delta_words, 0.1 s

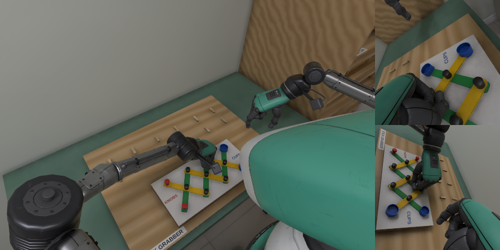R 250 552 523, 0 100 0, -100 0 -1, 39, tips 15 9 124, 15 84 126, 7 43 74, -10 40 66, -21 39 60. L 72 671 438, 0 100 -1, -64 -1 -77, 0, tips 35 -65 102, 21 -42 63, 6 -40 64, -10 -37 58, -22 -37 55. Base. Camera 1502, 1 73 68, 100 -2 0

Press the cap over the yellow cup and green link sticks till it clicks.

R right 0 open 1t500500500i500500500m500500500r500500500l500500499 L left 1 down 16 near 2 tipaway 0t500500500i500500500m500500500r500500500l501500500 B500500500
